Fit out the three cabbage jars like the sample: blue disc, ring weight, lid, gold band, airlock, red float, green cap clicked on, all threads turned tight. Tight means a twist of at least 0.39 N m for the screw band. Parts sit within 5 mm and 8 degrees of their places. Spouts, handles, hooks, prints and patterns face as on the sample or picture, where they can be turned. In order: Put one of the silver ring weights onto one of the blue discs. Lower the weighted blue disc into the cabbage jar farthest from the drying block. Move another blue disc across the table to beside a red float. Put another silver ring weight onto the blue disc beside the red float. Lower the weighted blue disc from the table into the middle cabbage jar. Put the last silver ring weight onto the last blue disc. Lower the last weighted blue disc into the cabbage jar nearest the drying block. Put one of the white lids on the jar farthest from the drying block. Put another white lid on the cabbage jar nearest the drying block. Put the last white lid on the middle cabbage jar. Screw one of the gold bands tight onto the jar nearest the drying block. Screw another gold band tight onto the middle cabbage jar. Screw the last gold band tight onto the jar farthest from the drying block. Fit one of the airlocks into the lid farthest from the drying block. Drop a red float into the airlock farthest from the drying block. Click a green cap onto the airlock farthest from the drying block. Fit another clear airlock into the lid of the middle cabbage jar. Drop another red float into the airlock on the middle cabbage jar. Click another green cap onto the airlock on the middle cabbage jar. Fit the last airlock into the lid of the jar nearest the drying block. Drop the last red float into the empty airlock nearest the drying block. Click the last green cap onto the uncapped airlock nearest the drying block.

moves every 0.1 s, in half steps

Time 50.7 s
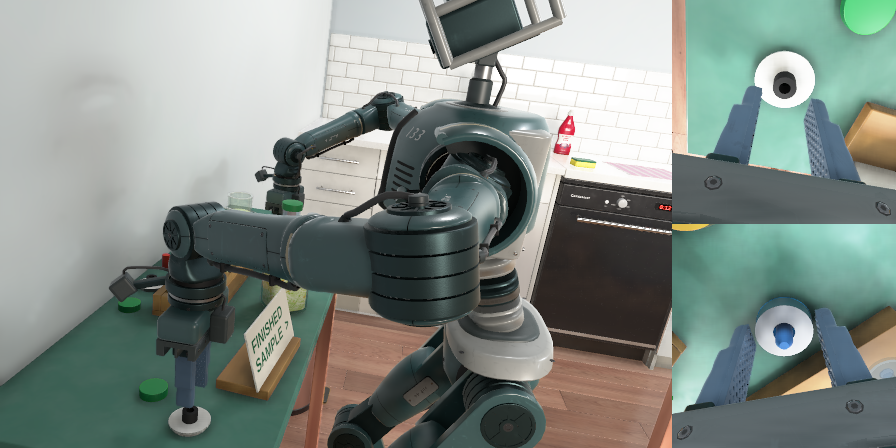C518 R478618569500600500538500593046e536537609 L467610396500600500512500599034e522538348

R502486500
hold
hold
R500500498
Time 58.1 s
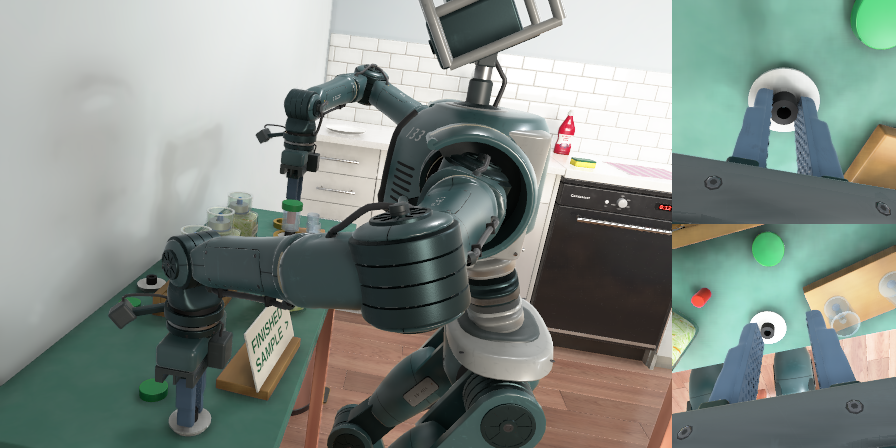C518 R485586532500600500513500599034e520521598 L466619396500600500512500599018e520540349

hold
L500488500
L500472504
L494450522
L489434543
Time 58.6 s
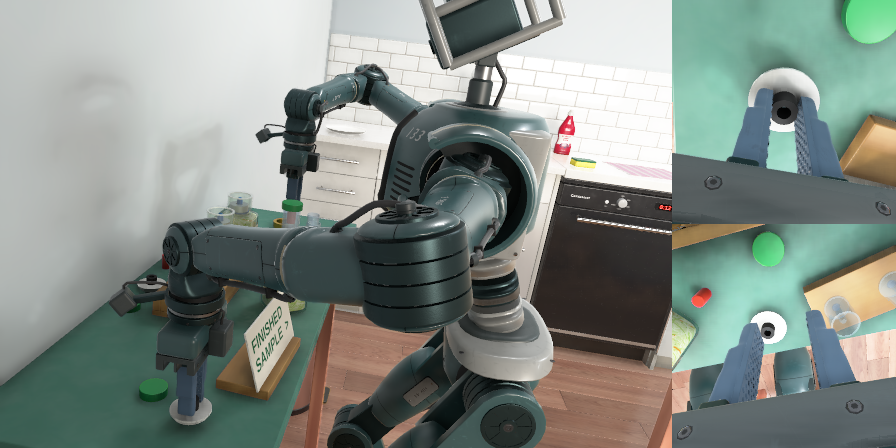C518 R485586532500600500513500599034e520521598 L466613398499600500512500599018e520539349

R500500500 L483428567
L480430583
L479434593
L479438597
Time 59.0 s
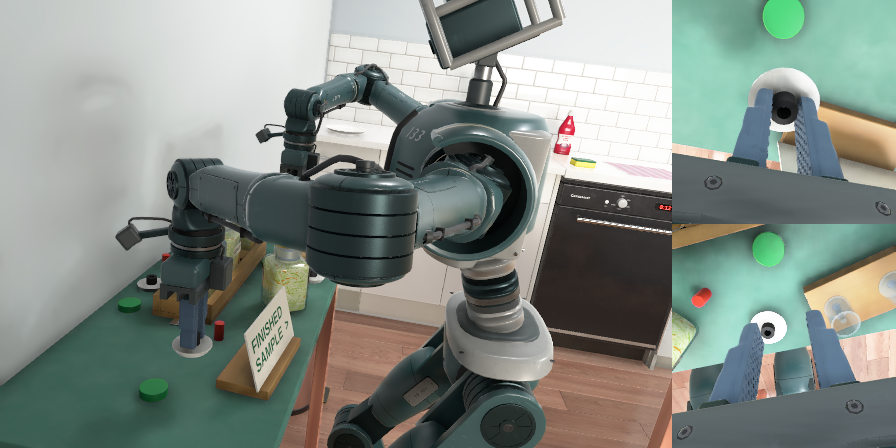C518 R485586532500600501513499599034e520521598 L462599414500600500512500599018e507533355

L477442596e427454561
L476444598
L476446598
L476450600
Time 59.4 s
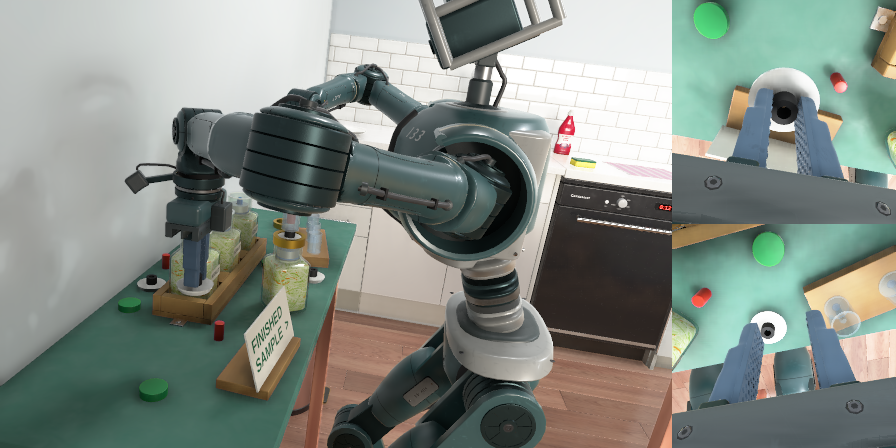C518 R485586532500600501513499599034e520521598 L457587434500600500512500599018e493524369

L474452602
L474454604e449464590
L476458604e457466593
L476462604
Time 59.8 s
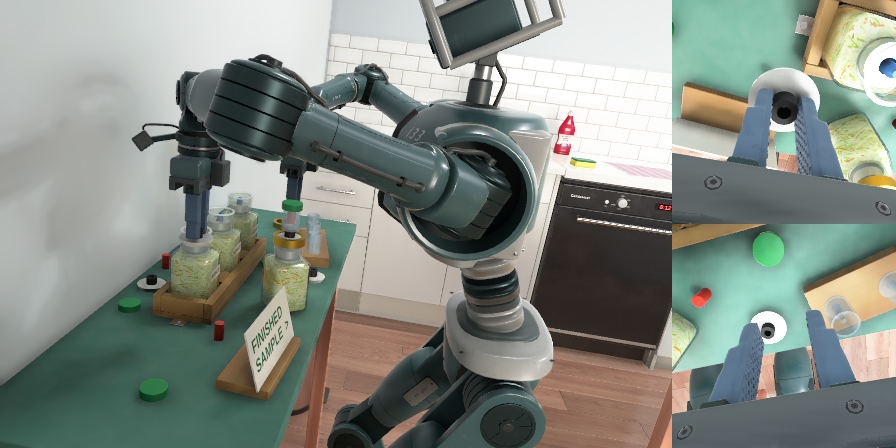C518 R485586532500600501513499599034e520521598 L451577456500600500512500599018e482517387

L476474600
L477486591
L485502563
L491512533
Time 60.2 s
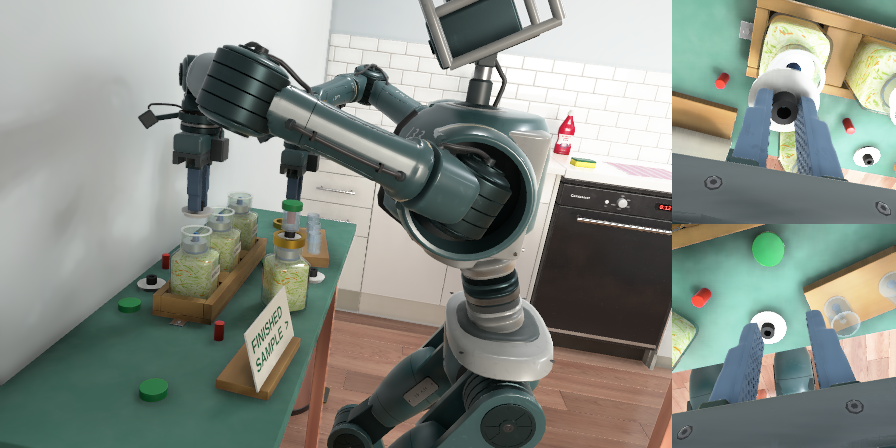C518 R485586532500600500513500599034e520521598 L447574474500600500512500599018e476516405

L497512510
L498506502
hold
L500500500
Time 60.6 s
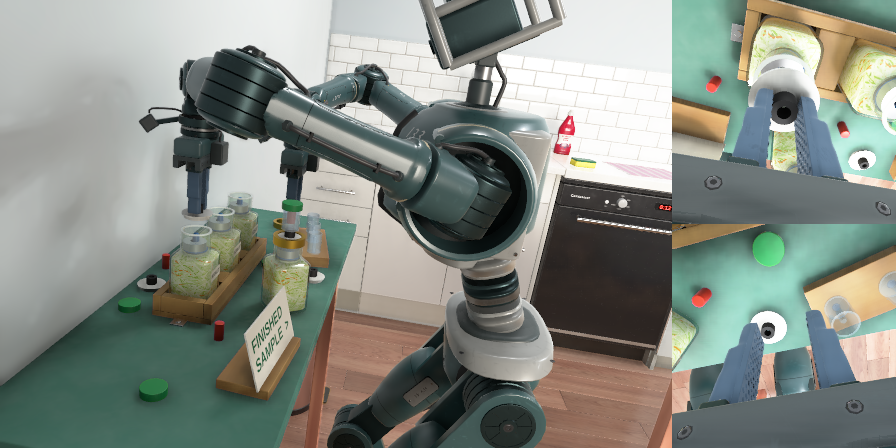C518 R485586532500600500513500599034e520521598 L446575476499600500512500599018e475516406

L500502500
L500510498
L500520498
L500528500
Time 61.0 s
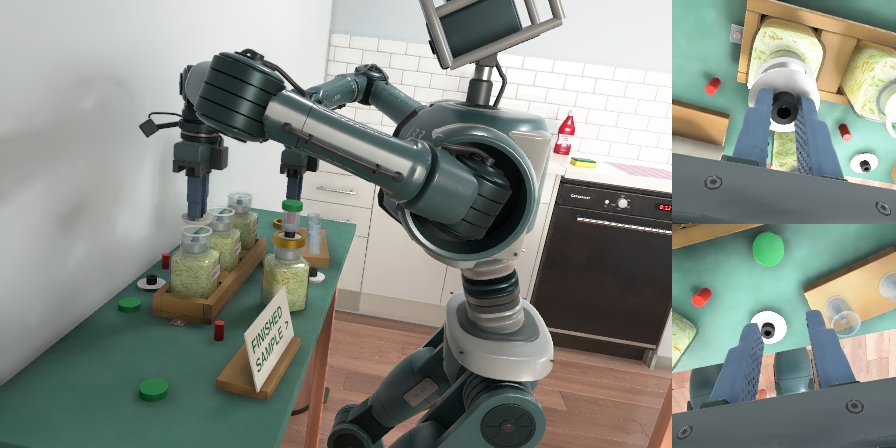C518 R485586532500600500513500599034e520521598 L446578475499600500512500599018e475517406

L500528500
L500524500
L500518500
L500510500
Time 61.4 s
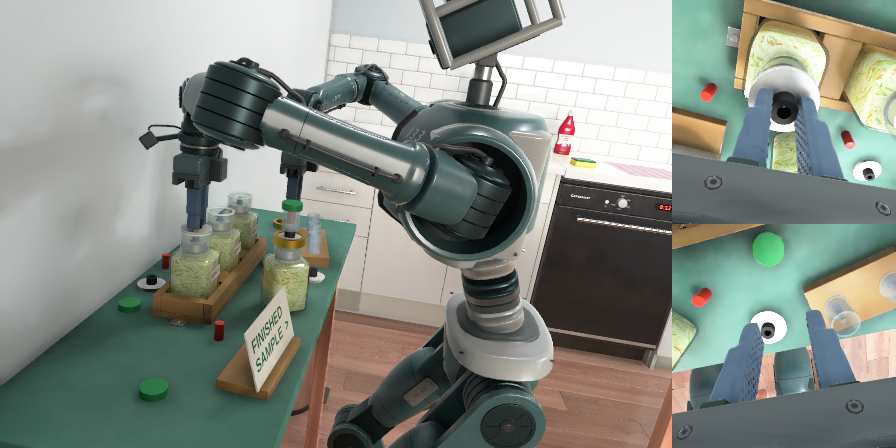C518 R485586532500600500513500599034e520521598 L446583475499600500512500599018e474520406

L500504500
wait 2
L500500500500500500510
L500500500500500502509
hold
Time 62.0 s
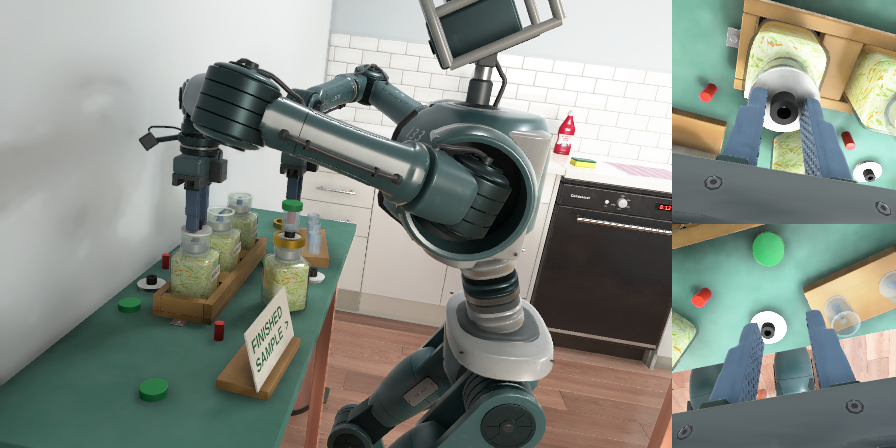C518 R485586532500600500513500599034e520521598 L446583475499600500512500599028e474520406

L500500500500500500500
hold
hold
hold
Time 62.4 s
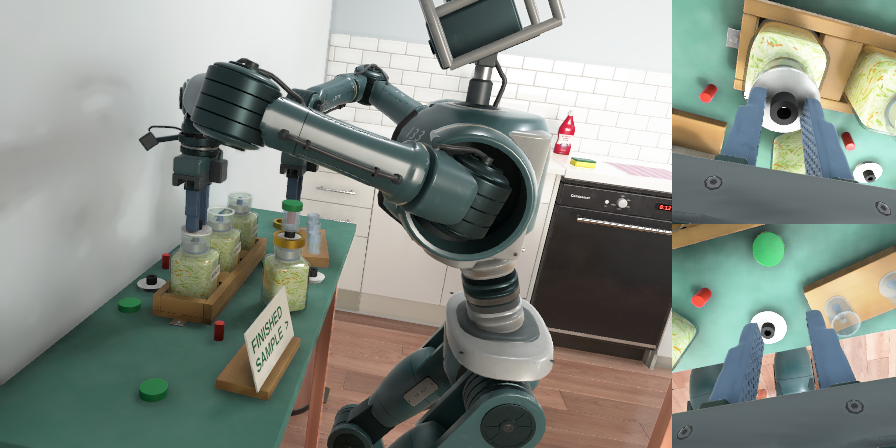C518 R485586532500600500513500599034e520521598 L446583475499600500512500599027e474520406

R506502494 L500490500e504486500
R513506489 L500478500e504484502
R526522480500498500500 L498460500e506480500
R536542473 L496448500500500500506
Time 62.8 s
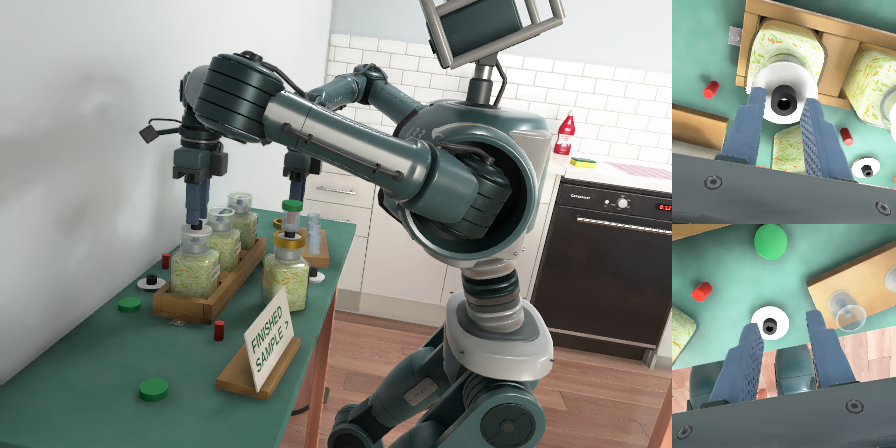C518 R488588530500600500513500599034e519521598 L446579475499600500512500599027e475517406

R545562465 L492448499
R547574463 L488460497
R543574467e463524479 L490484497
R534566473 L492500497
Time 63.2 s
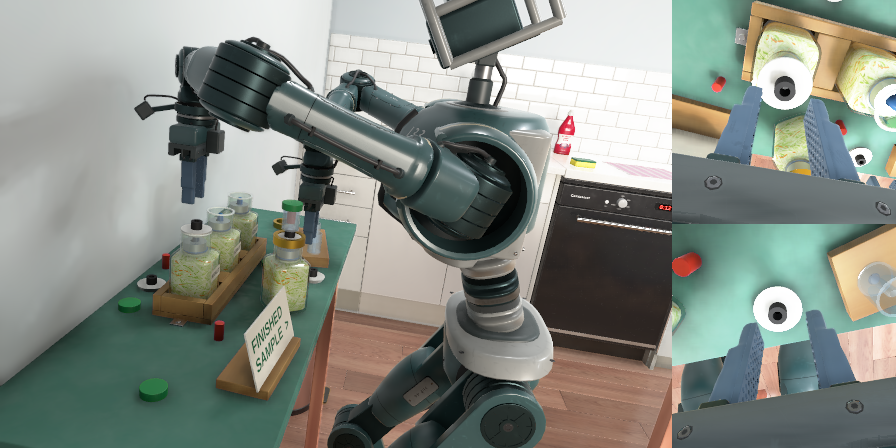C518 R497602523500600501512499599034e512526594 L444570475499600500512500599033e476514406

R519550483498500500500 L496506500
R509532493
R502516498
hold
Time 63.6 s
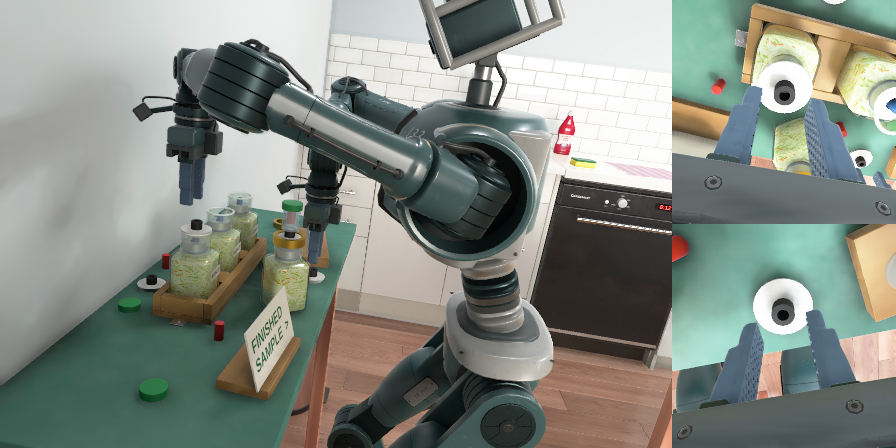C518 R500610521500600500512500599034e509530592 L444571475499600500512500599033e476515407

hold
hold
R500510500
R500522500
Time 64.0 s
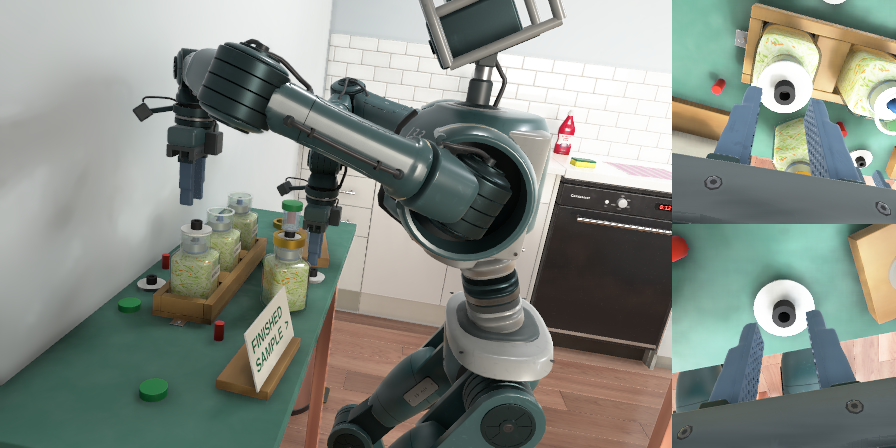C518 R500611521500600500512500599034e509531592 L444571475499600500512500599033e476515407

R500534500
R500540500
R500532500
R500518500
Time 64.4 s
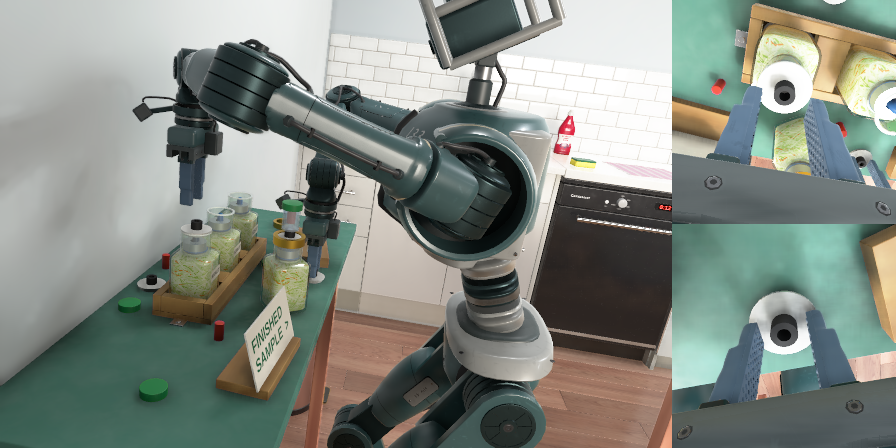C518 R500618521500600500512500599034e507535591 L444571475499600500512500599033e476515407

hold
hold
R500500500500500500480
hold
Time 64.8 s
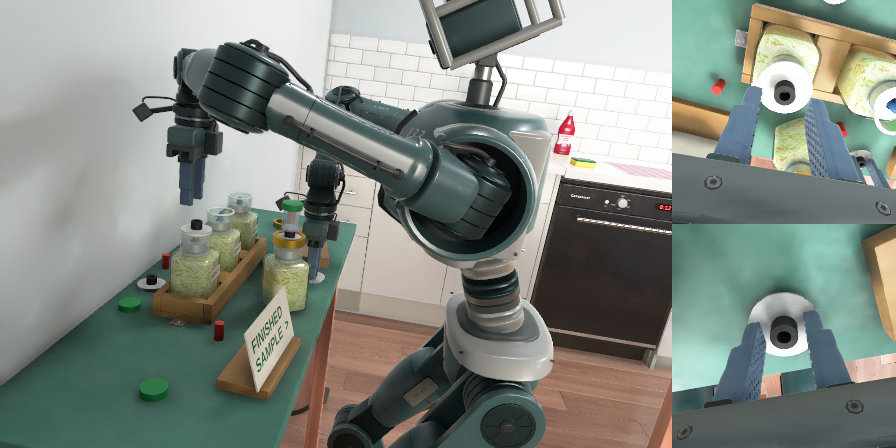C518 R500619521500600500512500599026e507535591 L444571475499600500512500599033e476515407

hold
hold
hold
hold
R500486500500500500493
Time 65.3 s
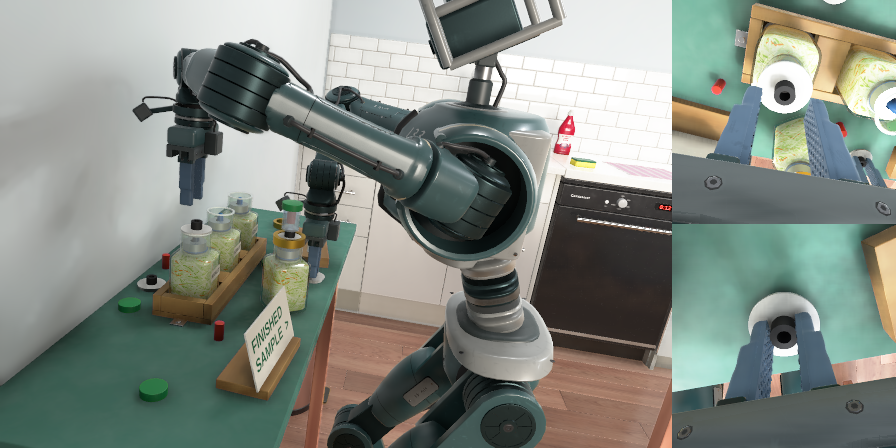C518 R500619521500600500512500599019e507535591 L444571475499600500512500599033e476515407

R498470502500500500504
R490446503e512462503
R479426508
R463410513
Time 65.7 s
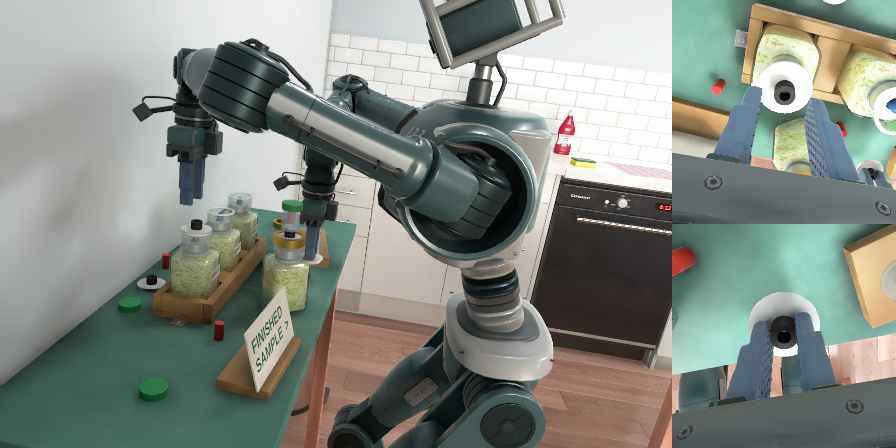C518 R497606522500600500512500599019e510529592 L444571475499600500512500599033e476515407

R448408520502500498500
R436412523
R428418527
R422424528
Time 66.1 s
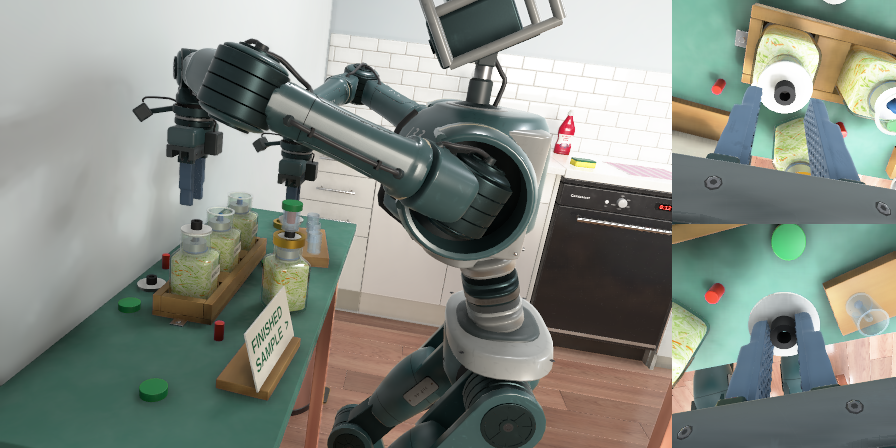C518 R483588527501600501512499599019e514521594 L444571475499600500512500599033e476515407

R417430530e502476494
R413436531e495476488
R411442533e489482483
R415458534e481490481
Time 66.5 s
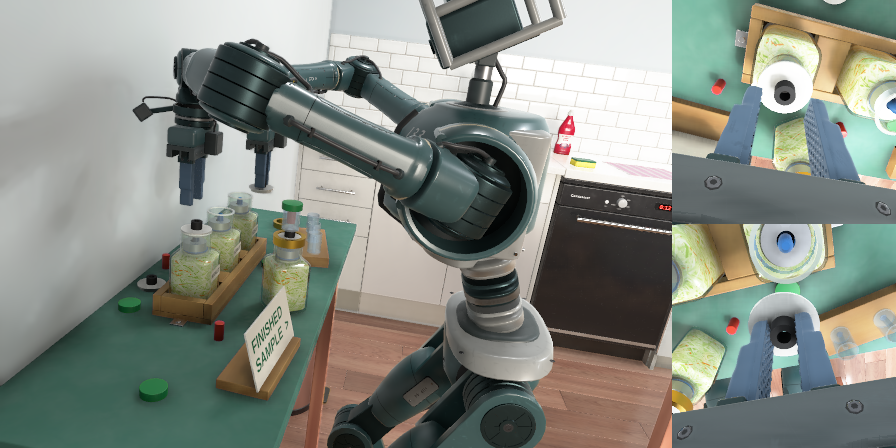C518 R465575533501600500512499599019e513517591 L444571475499600500512500599033e476515407

R423476530
R446498520
R473516510
R490516503
